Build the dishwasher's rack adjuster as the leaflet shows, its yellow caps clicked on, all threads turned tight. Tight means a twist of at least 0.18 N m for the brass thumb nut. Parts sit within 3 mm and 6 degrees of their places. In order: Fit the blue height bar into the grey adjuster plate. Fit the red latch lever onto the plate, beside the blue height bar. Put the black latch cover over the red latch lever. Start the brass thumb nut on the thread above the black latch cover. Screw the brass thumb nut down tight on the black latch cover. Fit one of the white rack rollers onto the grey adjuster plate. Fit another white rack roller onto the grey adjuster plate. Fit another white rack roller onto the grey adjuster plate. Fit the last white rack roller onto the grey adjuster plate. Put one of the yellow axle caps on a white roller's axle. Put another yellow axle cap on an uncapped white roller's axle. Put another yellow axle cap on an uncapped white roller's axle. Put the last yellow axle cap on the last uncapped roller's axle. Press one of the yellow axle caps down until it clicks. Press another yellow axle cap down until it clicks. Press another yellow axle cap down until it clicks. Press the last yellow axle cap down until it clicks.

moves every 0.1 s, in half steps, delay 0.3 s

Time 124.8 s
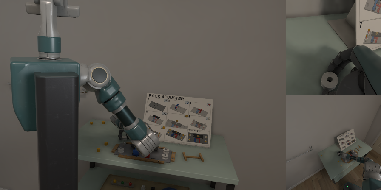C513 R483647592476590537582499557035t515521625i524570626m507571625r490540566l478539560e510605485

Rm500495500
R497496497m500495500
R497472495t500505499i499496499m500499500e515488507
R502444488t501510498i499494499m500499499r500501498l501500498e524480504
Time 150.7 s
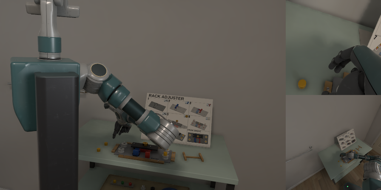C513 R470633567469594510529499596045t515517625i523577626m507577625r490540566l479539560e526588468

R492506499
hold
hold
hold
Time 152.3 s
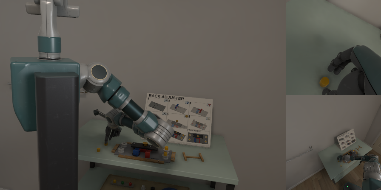C513 R459645569474597504518500598033t515523625i523569626m507572625r490540566l479539560e522594479

Rt500506499i500492499m500495500
Rt500506499i500493499m500495500
Rt500501500i500499500m499495500
R499504497m499495500
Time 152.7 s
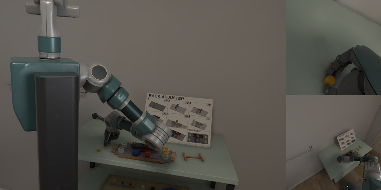C513 R458648569474596505518499598020t515528625i523560626m507566625r490540566l479539560e521595480

Rm500495500
Rm500495500
Rt501503499i500498499m500501500
Rt501508498i499496498m500499499r500500499l500500499
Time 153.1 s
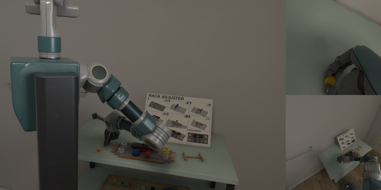C513 R458648569474596505518499598015t514529625i524558626m506560625r490540566l479539560e521595480

Rt501509498i499496499r500500497l500500497
R499500496l501500497
Rr500500497
R499496497i499495498m499497499r500500497l501501498
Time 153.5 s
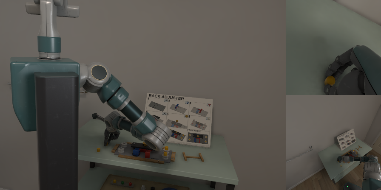C513 R458648569474596505518499598013t515530625i524557625m506559625r490540566l479539559e521595480

R501476498l500500498
R507450498501504498500
R539432492500520500500r500501498l500501498
R576430487500540500500
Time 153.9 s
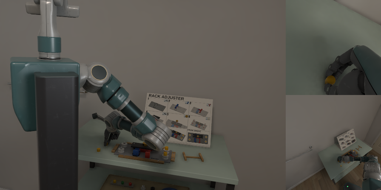C513 R458648569474597505518500598012t515531625i524558626m506560625r490540562l479540556e521595480

R605448482500554500500
R612472480500558500500e494502435
R595490481500550500500e490504446
R568498487500538500500e489506465
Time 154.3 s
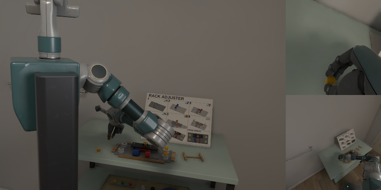C513 R466636568475597508531500595012t515531625i524557625m506559625r490541559l479541554e524592476

R535500495501522498500
hold
R500500500
Rt500507498r499501500
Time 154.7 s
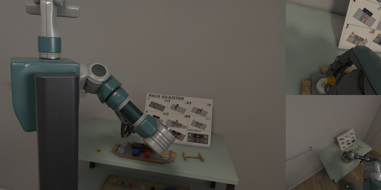C513 R486632564479596516562500579012t515531625i524557625m506559625r490541559l479541553e522592464

R498502499
R490512505497498501500
R484526511497498503500
R484534511497500503500
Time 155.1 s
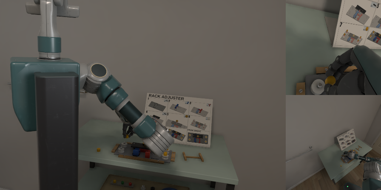C513 R488632564481597517564499576012t514531625i524557625m506559625r490541559l479541553e521593464

R490534505
R494524500
R496512499
R498506499
